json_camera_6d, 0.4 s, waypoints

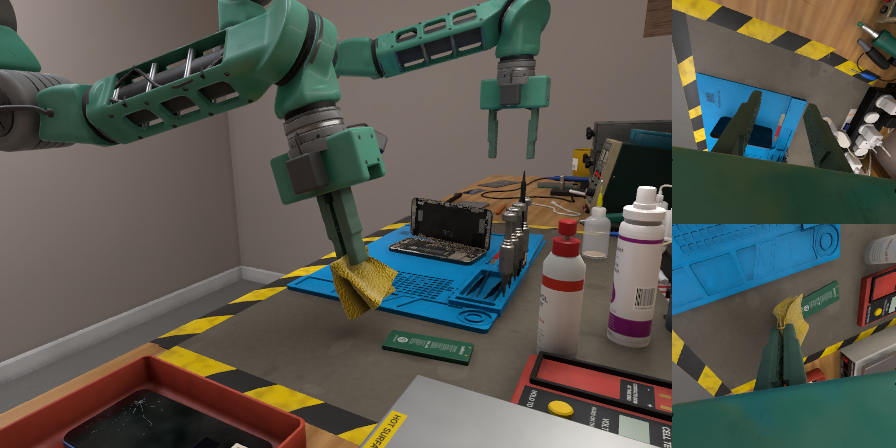R 21 48 478, 28 96 6, 78 -19 -59, 3. L 327 -126 829, 3 97 23, 85 10 -53, 56. Camera 228, -4 -97 -23
{"right": {"position": [0.021, 0.048, 0.478], "rotation": [0.555, -0.215, 0.803, 0.783, -0.189, -0.592], "gripper": 0.003}, "left": {"position": [0.327, -0.126, 0.829], "rotation": [0.533, -0.214, 0.819, 0.845, 0.096, -0.525], "gripper": 0.056}}

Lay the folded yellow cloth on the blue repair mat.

{"right": {"position": [0.092, 0.013, 0.604], "rotation": [0.545, -0.216, 0.810, 0.754, -0.298, -0.586], "gripper": 0.002}, "left": {"position": [0.326, -0.126, 0.829], "rotation": [0.533, -0.214, 0.818, 0.845, 0.096, -0.525], "gripper": 0.056}}
